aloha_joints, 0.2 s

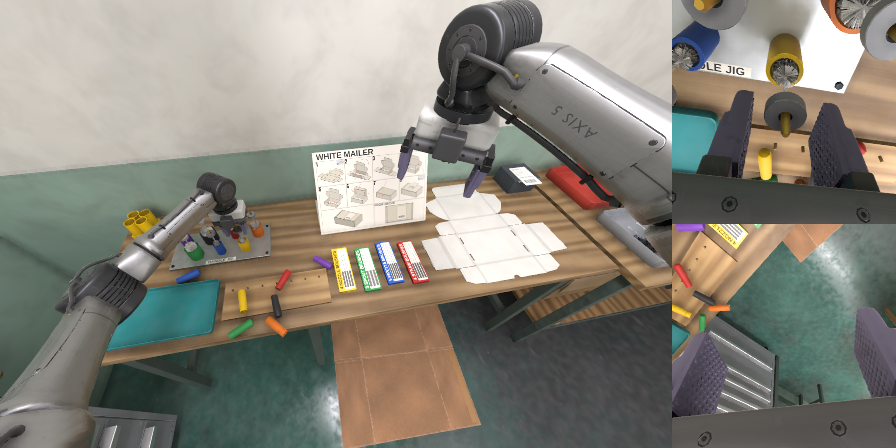R joints 110 5 -87 61 -75 103 -121, 582 19 491, 0 0 -100, 0 -100 0, 94. L joints 42 52 -33 70 59 -95 -143, 546 535 127, -1 0 -100, 57 -82 0, 43. Torso joints 395. Camera 230 33 740, 59 27 -76, 42 -91 0
[0.735, 0.914, -0.568, 1.219, 1.036, -1.662, -2.497, 0.46, 1.913, 0.085, -1.513, 1.071, -1.306, 1.805, -2.114, 1.00, 0.395]

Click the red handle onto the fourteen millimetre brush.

[0.752, 0.926, -0.563, 1.242, 1.046, -1.694, -2.487, 0.46, 1.913, 0.084, -1.513, 1.070, -1.307, 1.805, -2.115, 1.00, 0.395]
